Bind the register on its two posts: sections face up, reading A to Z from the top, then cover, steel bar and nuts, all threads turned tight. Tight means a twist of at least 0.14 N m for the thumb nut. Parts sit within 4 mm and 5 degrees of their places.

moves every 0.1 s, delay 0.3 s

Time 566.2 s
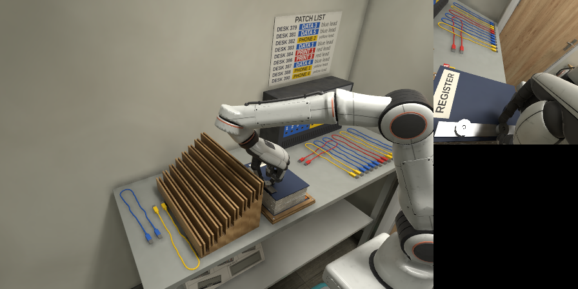C532 R542647425500600500600500501007t514546676i526583678m509564589r486561579l469559572e602563379

Rt503519494i501481493
Rt501506498i500493498
Rt499499500i500501500
Rt499499500
Rt499498500i500501500
Rt500498500i500501500
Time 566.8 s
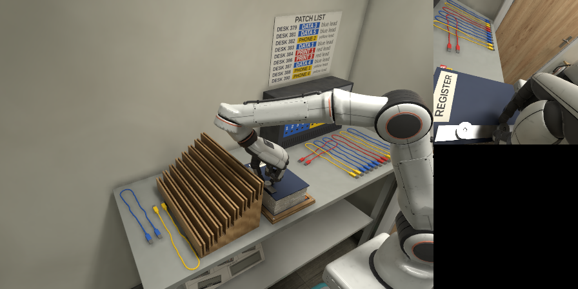C532 R542647426501600500600499498005t525547676i526583678m509564589r486561579l469559572e601564380

Rt499494500i499506499m500499502r500499502l500499502
Rt498493500i498508499m500499508r500496504l501496504
Rt498496500i496507499m500497510r500498508l500499506
Ri497502500m500499510r500499506l502497506
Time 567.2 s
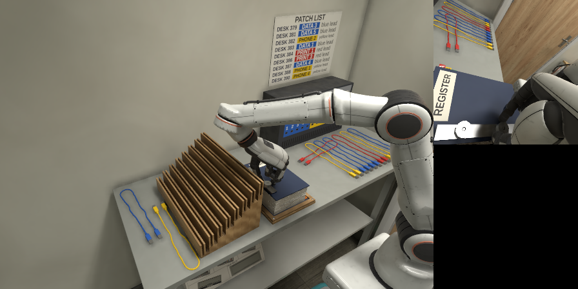C532 R542647425501600500600499498010t524544676i526587679m509564589r486561579l469559572e601564380

Rm500500503r500500504l501499507
Rm500500503r500500503l501499506
Rm500500503r500500503
Rr500500503
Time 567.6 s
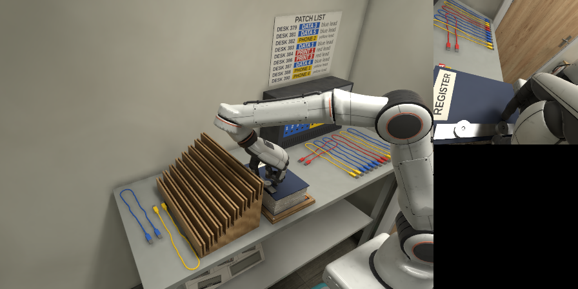C532 R542647425500600499600499498018t522539676i522595678m509561600r486558587l469556578e601564380

Rm500501503r500500503
R502499500500497501500r500500503
R502499499500481501500
R502499498500465500500
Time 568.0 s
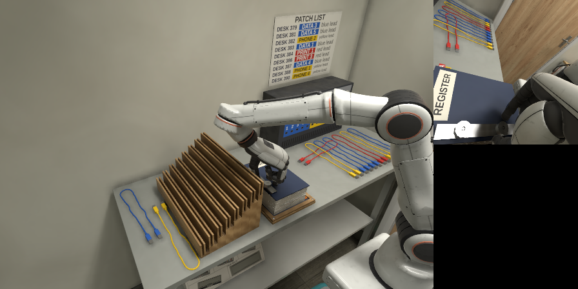C532 R542647425500600499600500498018t522539676i522594678m509561603r486557591l470555584e601564380

R502499498501458500500
R502499499501455500500
R501498500500455500500
R501498500500459501500
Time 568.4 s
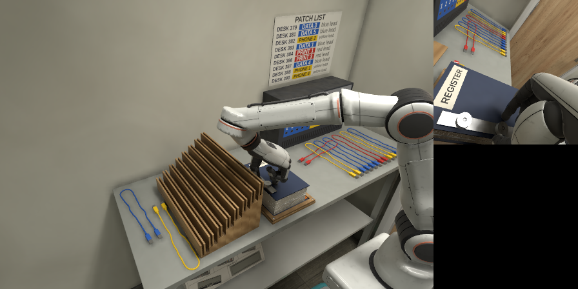C532 R542647425500600499597500525018t522539676i522594678m509562605r486557594l470555584e605561376

R501498499501474501500
Rt499501500i499498500
Rt499503500i499496500
Ri500495500
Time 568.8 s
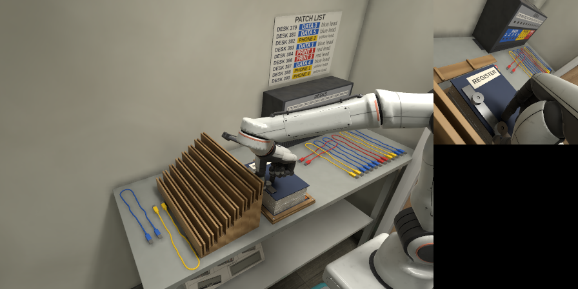C532 R542647425501600499561500579018t522539676i522594678m509562605r486557594l470555584e621556369

R501500500500500500500t500503501i501495500
Rt500503501i501495500
Rt500504500i500495500
R501499500t500501500i500499500
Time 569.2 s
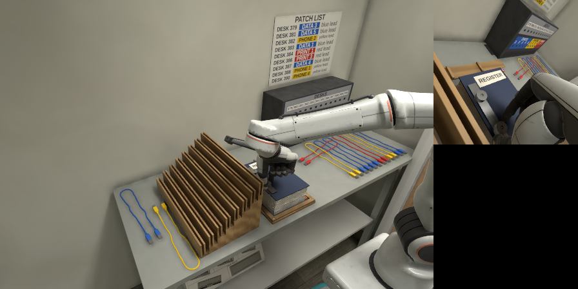C532 R542647425500600500555500584014t521541676i521591678m509562605r486557594l470555584e624556368

Rt501511497i501490497m500500498r500500498l500500499
Rt502521493i503480492m500499495r500500496l501500496
Rt503529490i505472489r500500496l501501496
Rm500500495r500500496l501501496
Rm500500495r500500496l501501496
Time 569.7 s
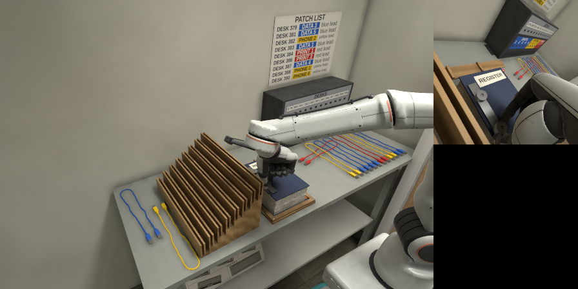C532 R542647425500600500555500584010t521544677i522587678m509562605r486557593l470555584e624556368

Rm500500496r500501496
Rm500500496r500501496l500501497
Rm500500496r499501496l500501497
R501498501500502501500m500500496r499501496l500501497
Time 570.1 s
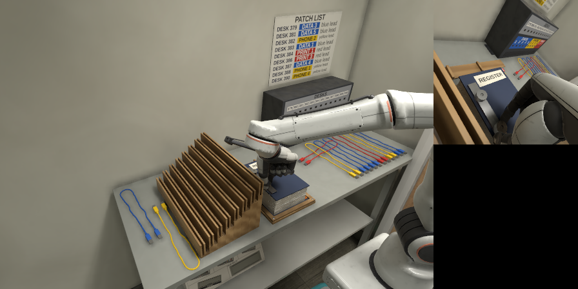C532 R542648424501600500555500584007t521545676i523586678m509562598r486557587l470557578e624556368

R501498501500511501500m500500496l500501497
R501499500500519500500m500501497r500502498l500501498
R500499500500515500500
Rt506527491m500502498r500502498
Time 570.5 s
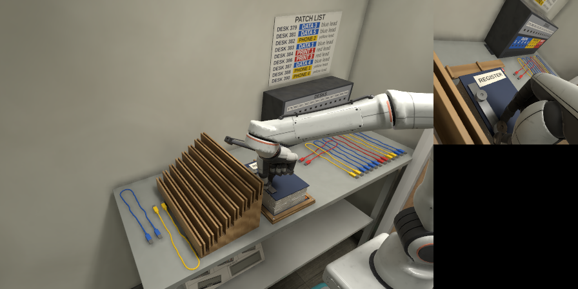C532 R542647424500600500556500583007t521545676i523585678m509562593r486558582l470558574e624556368

hold
hold
R501498501500511500500
R501498501500521500500t508527491
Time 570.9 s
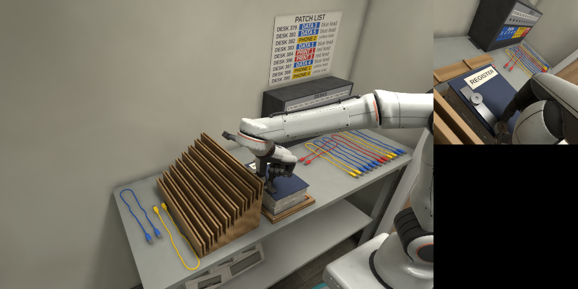C532 R542647424500600500570500571008t518545676i523585678m509563590r486560580l469559572e618557370

R501499501500516500500
R501499501
Rt510528491i503475490
hold
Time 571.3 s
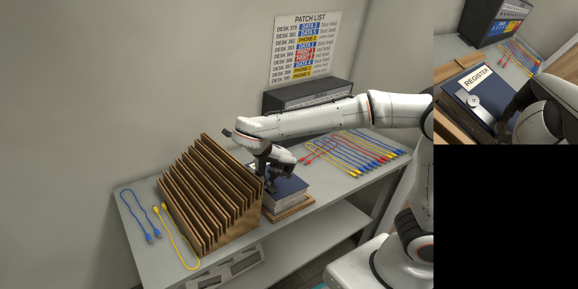C532 R542647424500600500580500559008t518545676i524585678m509564589r486561579l469559572e614558371

R501499501500502500500
R501499501500512500500t511528491
R501499501500520500500
R501499501500515500500
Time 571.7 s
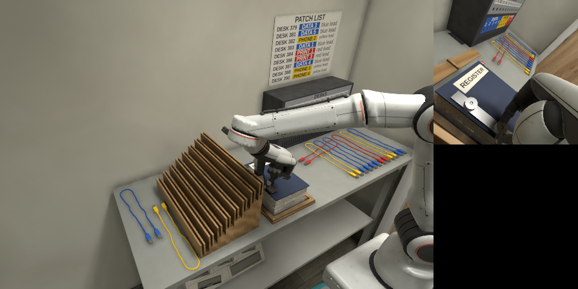C532 R542647424500600500584500555008t517546676i523584677m509564589r486561579l469559572e613559372

R501499500499506500500
hold
Rt511528491i503476491
R501499500500502500500
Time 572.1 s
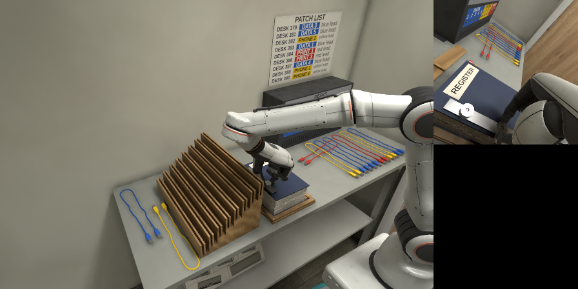C532 R542647425500600500592500538007t519546676i523584677m509564589r486561579l469559572e609560374

R501499500500512500500
R502499500500520500500
R501499500500516500500
Rt514528490
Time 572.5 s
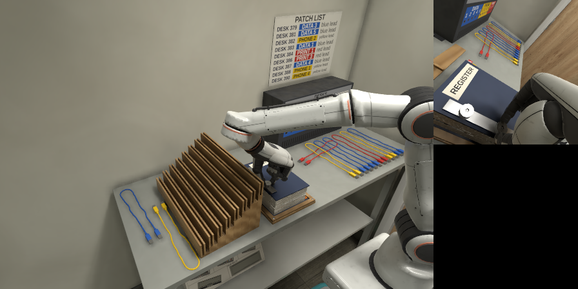C532 R542647424500600500594500535007t519546676i522584677m509564588r486561579l469559572e608560374

hold
hold
R501499500500512500500
R501499500500522500500
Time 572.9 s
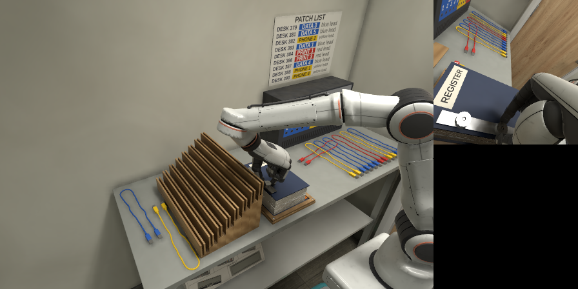C532 R542647425500600500598500519008t517546676i522585677m509564588r486561579l469559572e604562377

R501499503500516500500
hold
hold
Rt510521494i503483494
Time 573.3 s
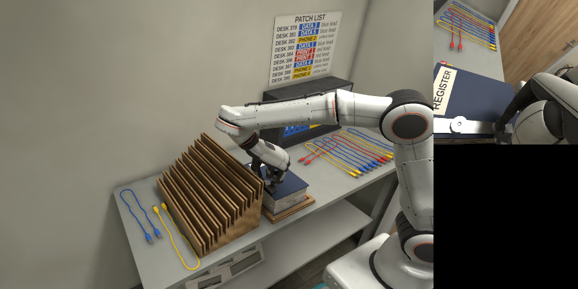C532 R542647423501600500600499500006t520547676i522584677m509564588r486561579l469559572e602563379

Rt503507498i501494498
Rt500499500i500501500
Ri500501500
Rt502499500i500501500
Rt502499500i500502500
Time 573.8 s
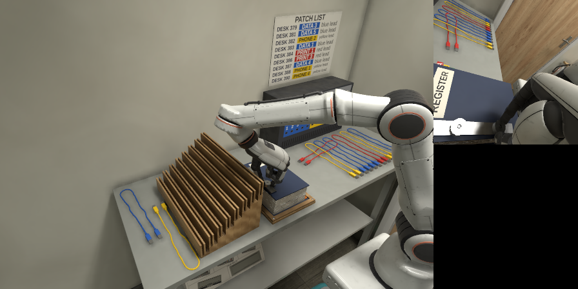C532 R542647424501600499600499499007t519546676i522584677m509564588r486561579l469559572e601564379

Rt502496500i499505500m500499502r500499502l500499502
Rt503496500i499507500m500500503r500496504l501496504
Rt503496500i499505500m500498510r500498508l501498507
Rt502499500m500499506r500499506l501499505
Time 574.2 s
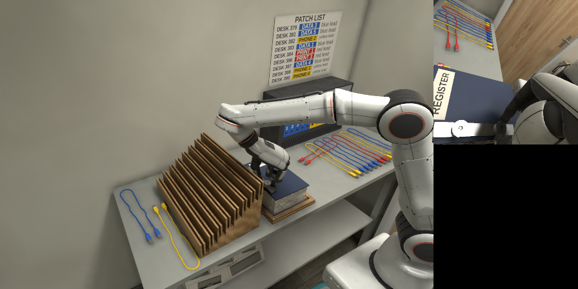C532 R542647424500600499600500498012t519542676i522587678m509564589r486561580l469559572e601564380

Rt500501500m499499509r500500504l501500503
Rm499500507r500500503l500500502
Rm499500507r500500503l500500502
Rr500500503l500500502
